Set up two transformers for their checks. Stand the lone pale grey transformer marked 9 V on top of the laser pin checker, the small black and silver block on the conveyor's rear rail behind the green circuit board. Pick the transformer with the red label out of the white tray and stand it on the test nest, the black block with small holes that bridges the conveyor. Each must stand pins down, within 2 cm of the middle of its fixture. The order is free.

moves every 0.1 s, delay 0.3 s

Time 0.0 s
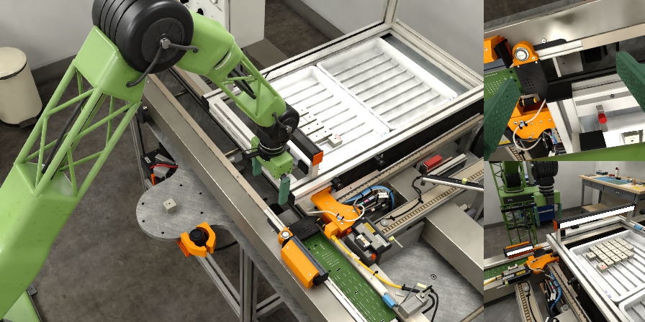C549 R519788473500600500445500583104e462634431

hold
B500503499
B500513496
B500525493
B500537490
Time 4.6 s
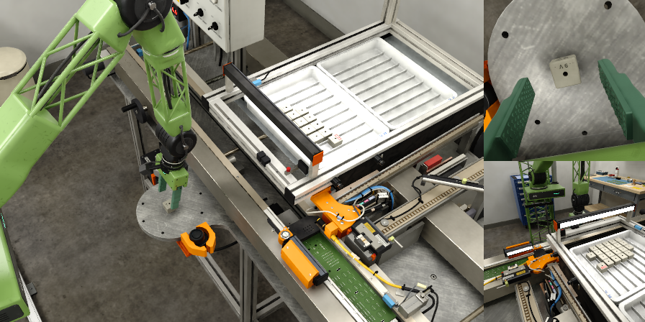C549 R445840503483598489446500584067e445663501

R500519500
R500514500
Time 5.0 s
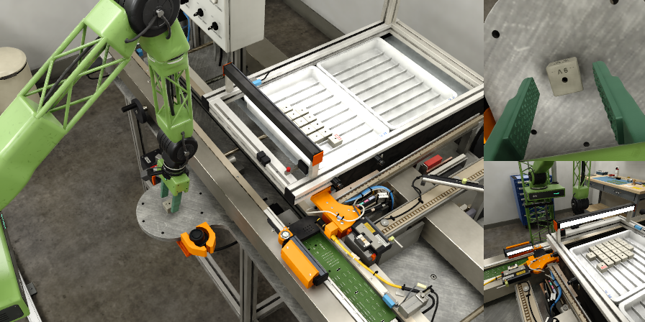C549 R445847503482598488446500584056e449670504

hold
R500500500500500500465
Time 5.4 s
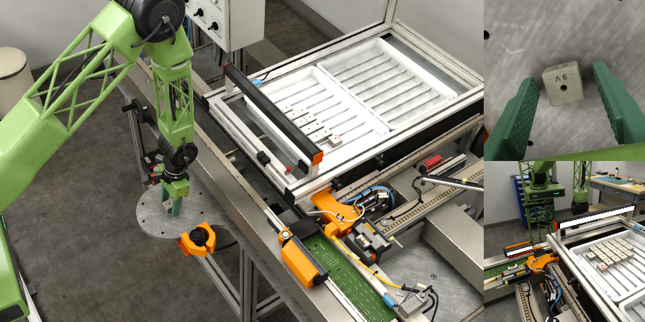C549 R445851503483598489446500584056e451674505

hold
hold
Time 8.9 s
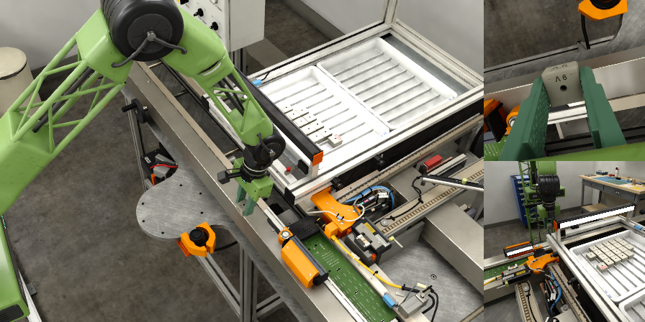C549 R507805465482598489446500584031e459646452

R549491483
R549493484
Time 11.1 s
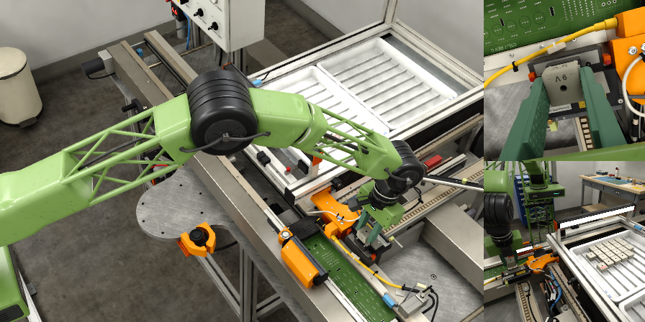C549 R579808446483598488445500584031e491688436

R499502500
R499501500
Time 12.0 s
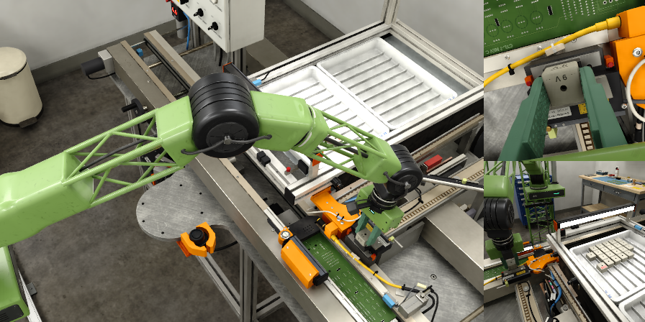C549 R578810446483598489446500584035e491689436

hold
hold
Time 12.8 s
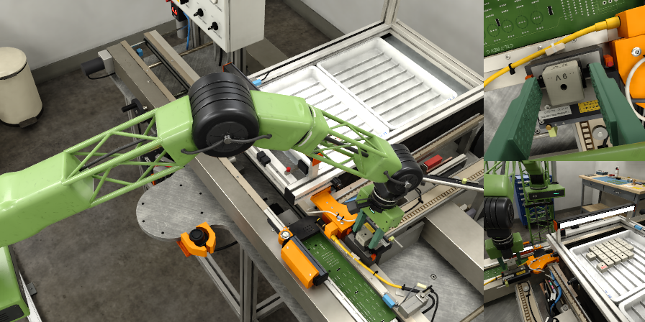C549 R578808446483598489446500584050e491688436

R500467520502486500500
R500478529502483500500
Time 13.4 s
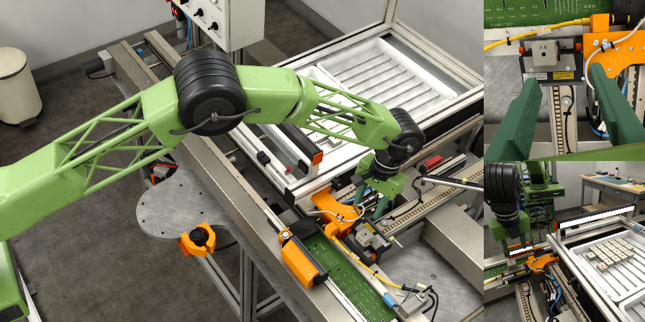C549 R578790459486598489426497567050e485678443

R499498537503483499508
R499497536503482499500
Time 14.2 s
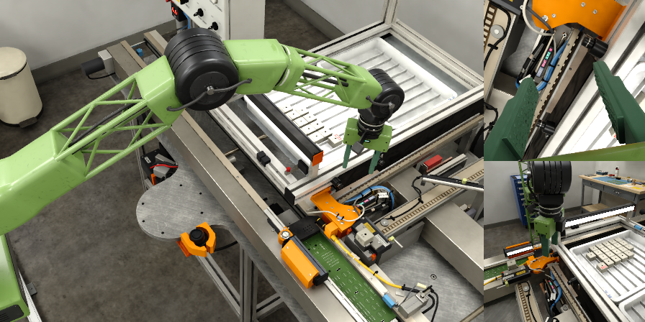C549 R577787491494599491402496519058e480679461

R496500536503482499500
R496501536503482499500
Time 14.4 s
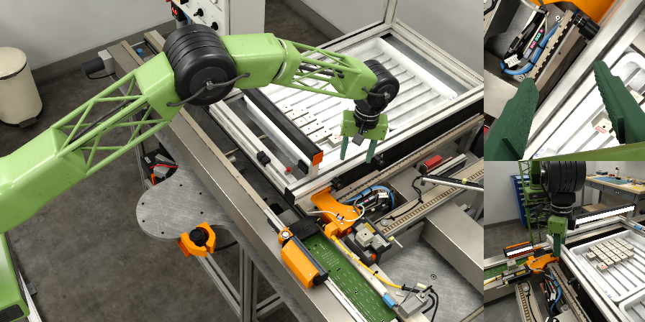C549 R576787497495599492400495509058e480680463

R496502536503483499500
R495502536502483499500
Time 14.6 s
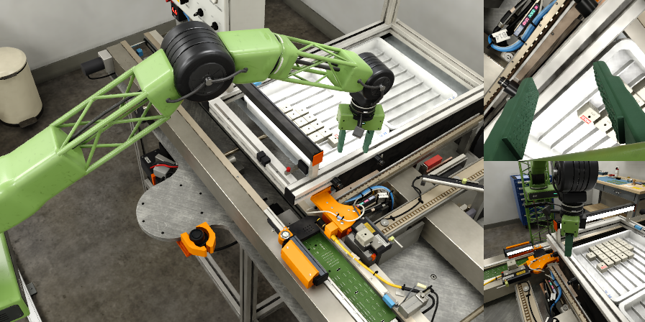C549 R575787507497600494400496491058e478682469

R495503536502483500500
R495506536503483500500
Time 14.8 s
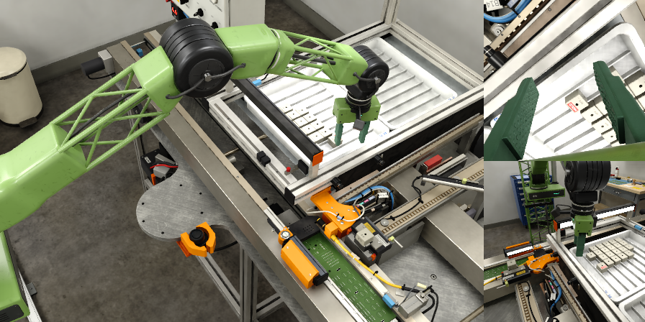C549 R574788515498600495403497478058e477683473

R495512533503483499500
R496522527502486499500
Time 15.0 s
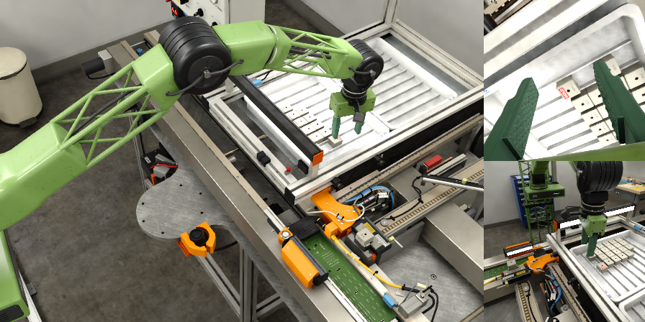C549 R573788523499600496406498465058e476685478

R497528518502490500500
R499526509
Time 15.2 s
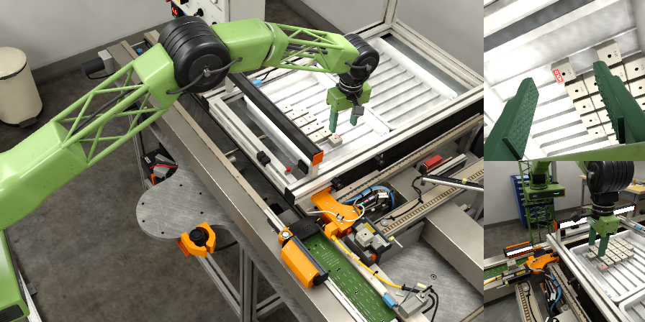C549 R572791531500600499412499453058e476688482

R499517503
R499507501
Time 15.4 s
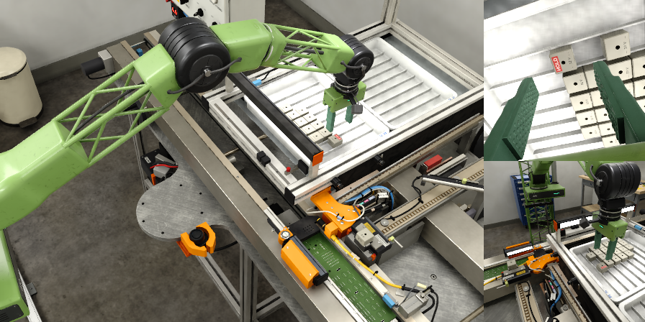C549 R571797535500600500416499445058e476692484

hold
hold
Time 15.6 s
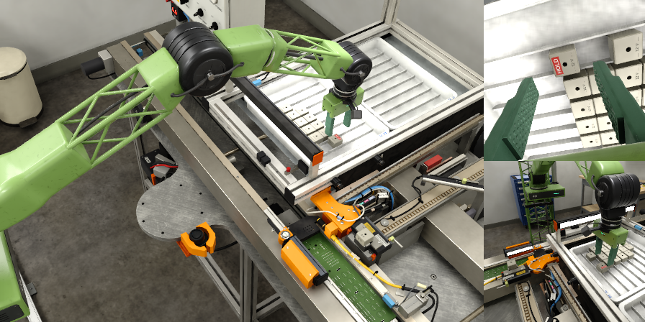C549 R571801536499600500417499445058e477693485

hold
R501506499500499499500
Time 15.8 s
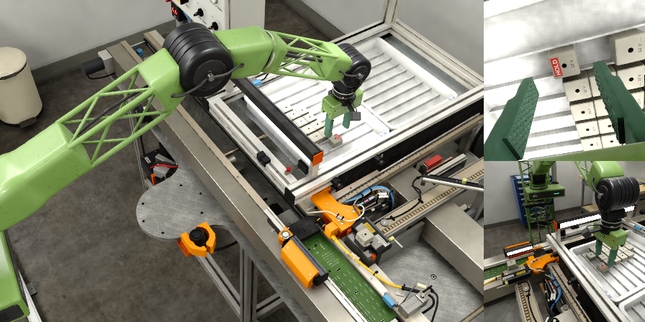C549 R571802536499600500416500445058e477694485

R501512499500499499497
R500519499
R500523499
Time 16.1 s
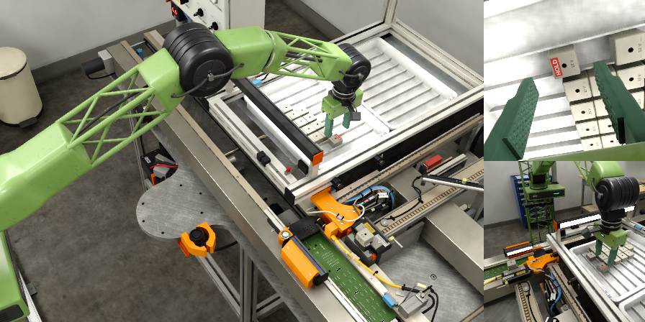C549 R571802536500600500417500445058e477694485

R500520500
R500514500
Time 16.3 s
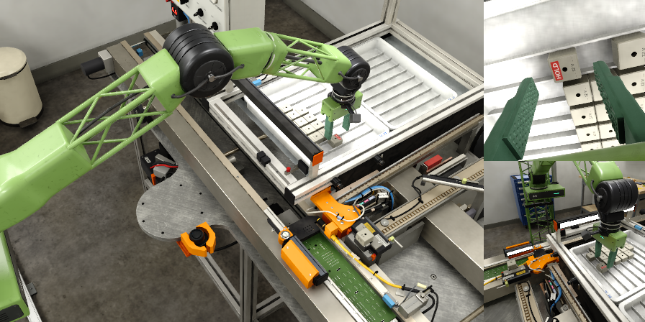C549 R571804536500600500417500444056e477695485

R500506500
R500502500
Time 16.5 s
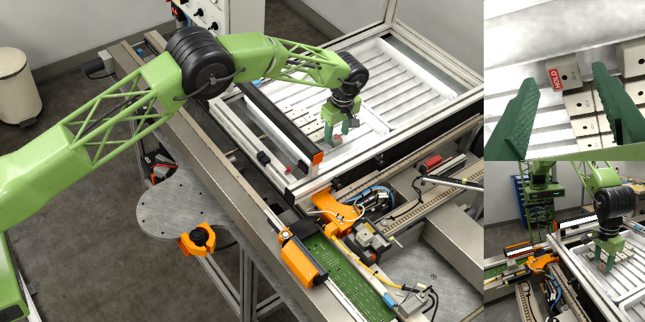C549 R571811536500600500417500444055e479699486

R500500500500500500467
hold
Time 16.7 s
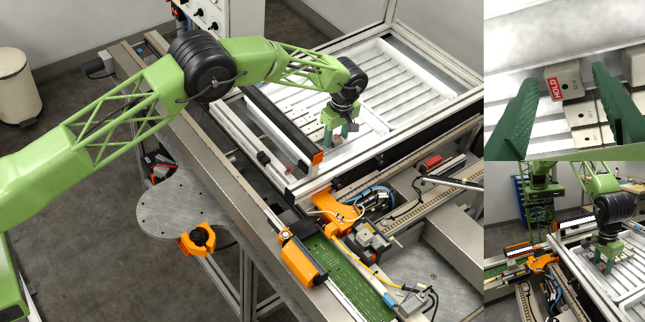C549 R571813536500600500417500444055e479699486

hold
hold
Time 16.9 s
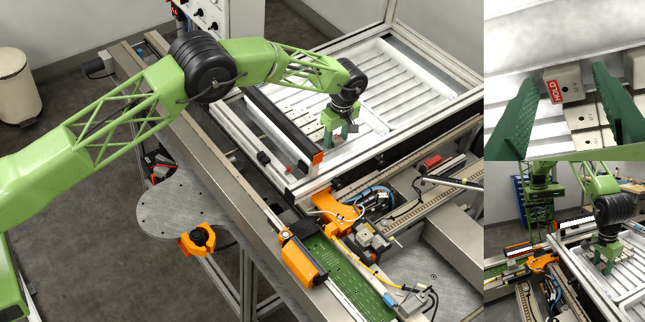C549 R571813536500600500417500444055e479699486

hold
hold
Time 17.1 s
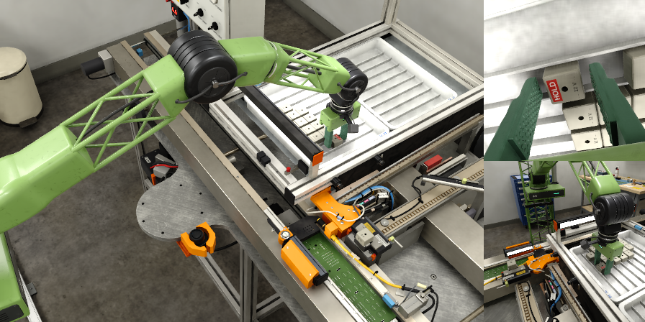C549 R571813536500600500417500444044e479699486

hold
hold
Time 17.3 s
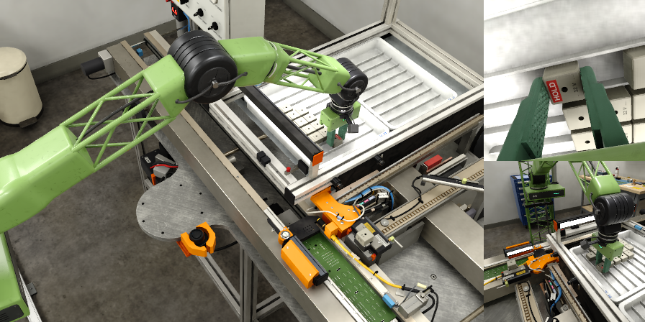C549 R571813536500600500417500444032e479700486

R500495500
R500488500
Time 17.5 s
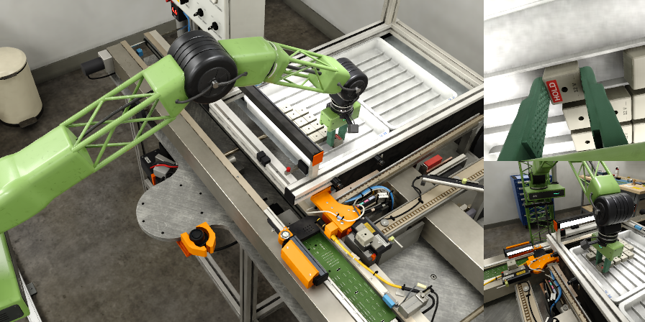C549 R571813536500600500417500444032e479700486

R499477500
R499468500
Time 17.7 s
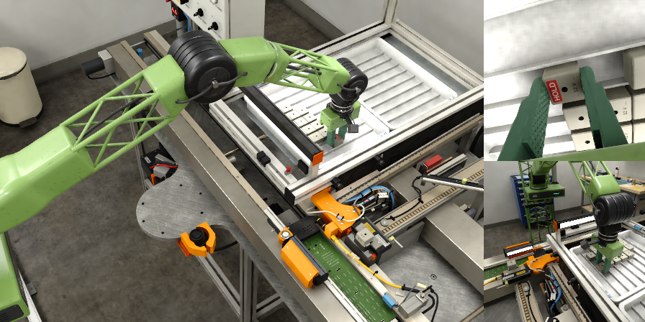C549 R571813536500600500417500444032e479700486

R500464500
R500466500
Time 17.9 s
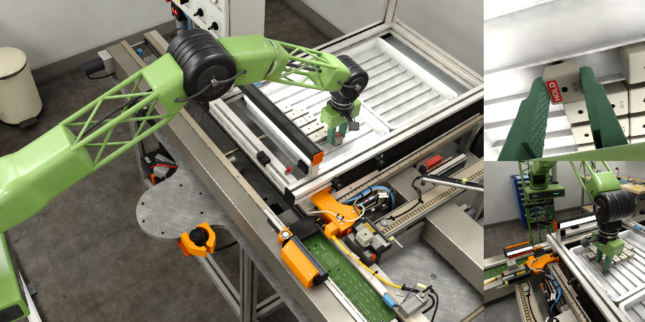C549 R571808536500600500417501444032e478696485

R500475500
R500484500
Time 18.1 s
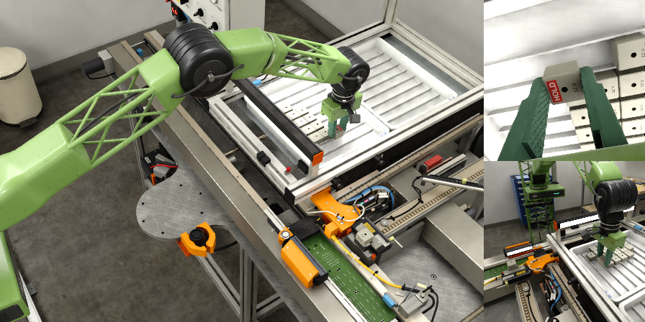C549 R571800536501600500417501444032e476692485

R501493500
R500498500
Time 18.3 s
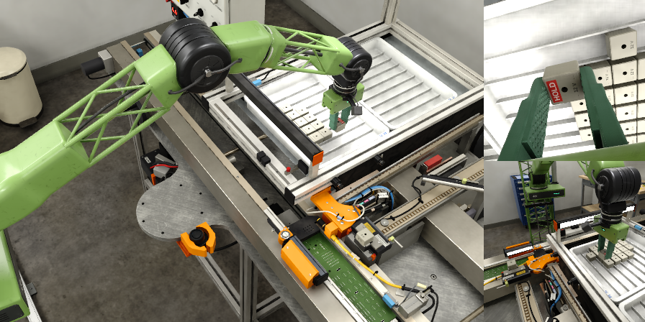C549 R571795536501600500417501444032e476690484

hold
hold
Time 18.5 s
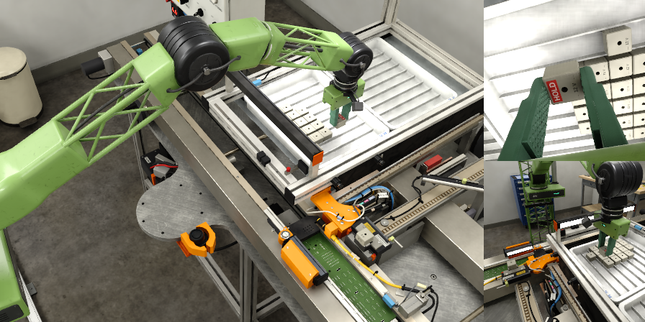C549 R571792536500600500417500444032e475689484

R502497495
R505493489500501500500
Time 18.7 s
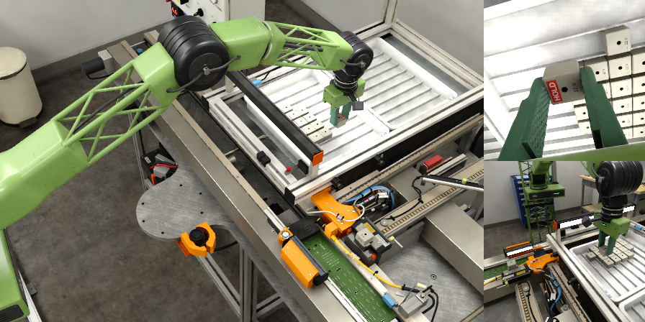C549 R571792536500600500417500444032e475689484

R509489480500506500500
R510488472500511500500
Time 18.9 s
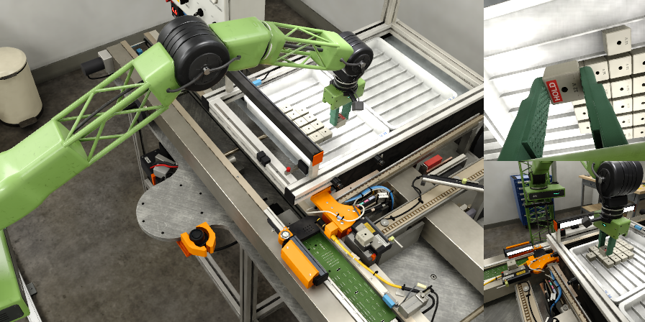C549 R571792535500600500417500444032e475689484

R508489468500515500500
R505492468500517500500
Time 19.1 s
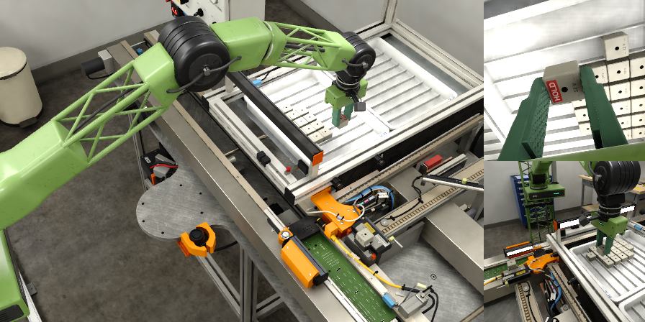C549 R572790532500600500416500446032e475688482

R503495468500517500500
R501497468500518500500
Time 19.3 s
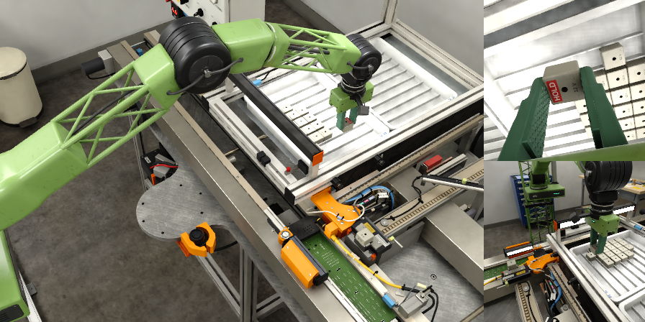C549 R575787525500600500411501455032e476686479

R500498468500518500500
R500499467499517500500
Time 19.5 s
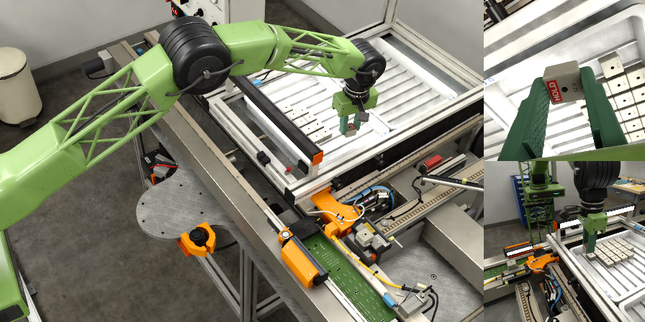C549 R576786518500600500406501467032e477683474

R498499467500517501500
R495499468500518501500
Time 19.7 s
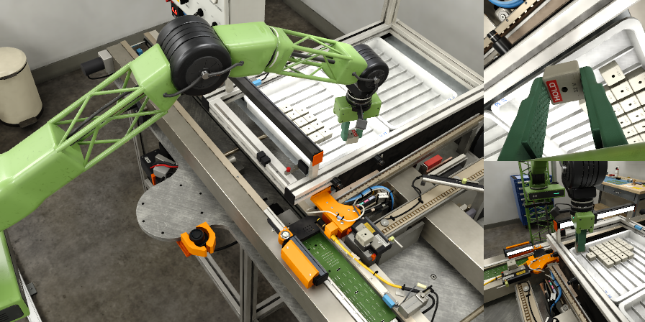C549 R576785511501600500402501481032e477680470

R493500468500518500500
R491500469500518500500
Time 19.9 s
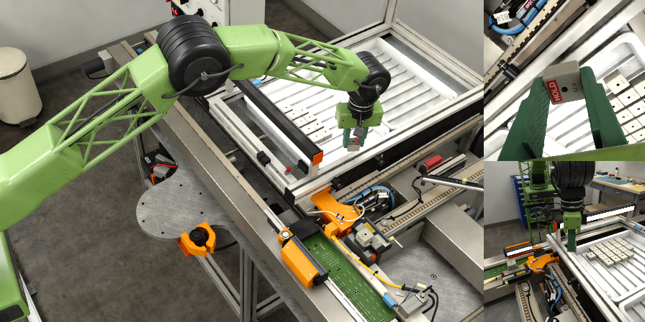C549 R576785504501600500400501494032e477677466

R489500469500518500500
R486502471500517500500
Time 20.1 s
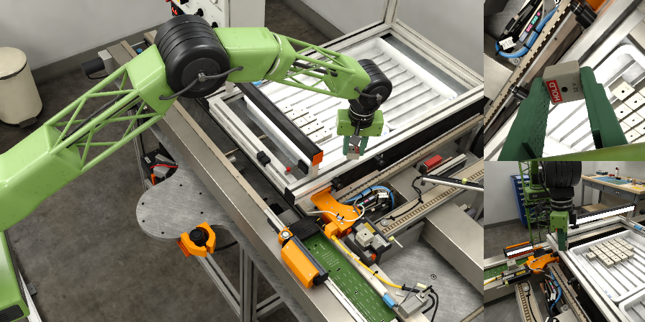C549 R575786497500600500400500508032e476674461

R483501473500517500500
R481501474500518500500
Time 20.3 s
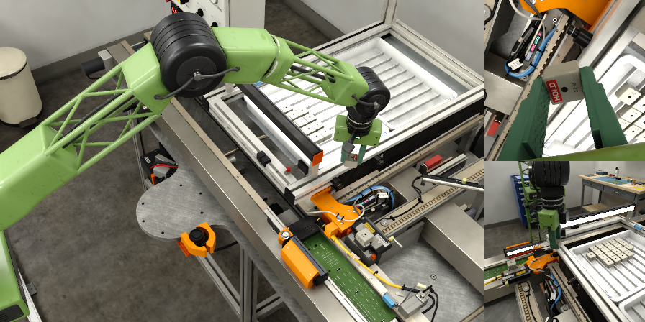C549 R572786490500600500402500522032e475670457

R479502476499518501500
R476503477499517501500
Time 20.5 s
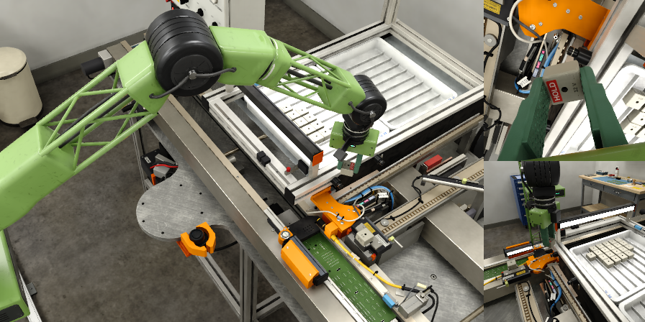C549 R569786483501600500406501535032e474665454

R475504479500517500500
R475506481500518500500
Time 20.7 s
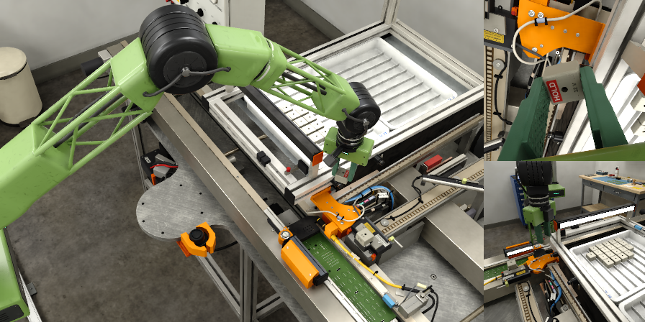C549 R565787477501600500412501548032e472661450

R476510483500518500500
R477516485500517501500
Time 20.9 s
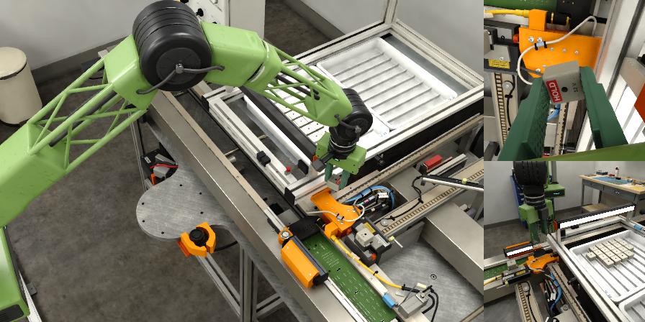C549 R559788473500600500419501559032e469657448

R481527487500515501500
R486537490500512500500
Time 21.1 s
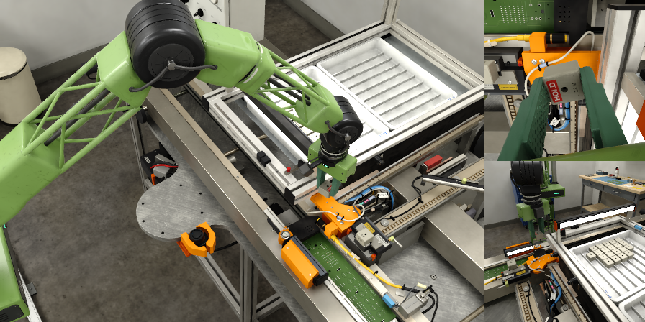C549 R552790467501600500431501572032e466652444

R493541494500507500500
R497538498
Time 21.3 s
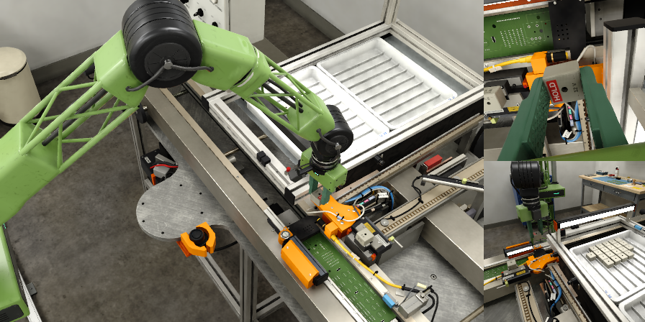C549 R548796464500600500440500580032e467652443

R499528500
R500517500
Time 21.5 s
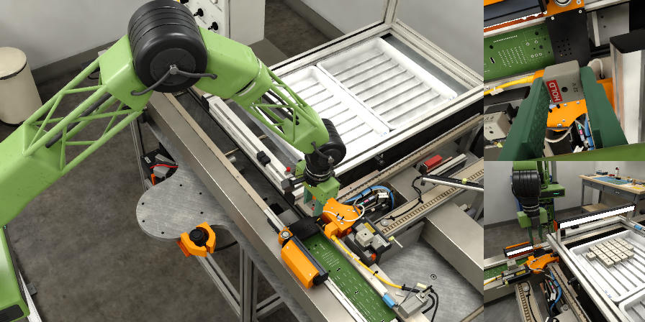C549 R546805463500600500445500584032e470656444

R500506500
R500502500
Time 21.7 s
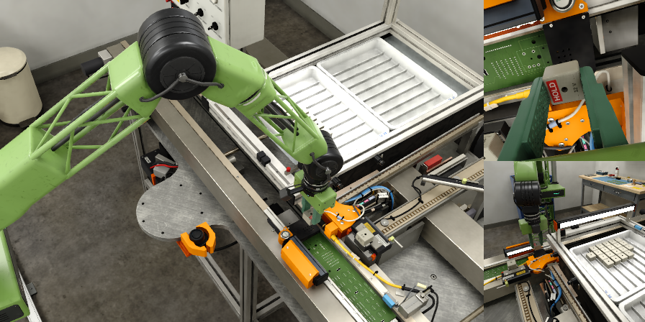C549 R546812463500600500445500584032e473660444

hold
hold
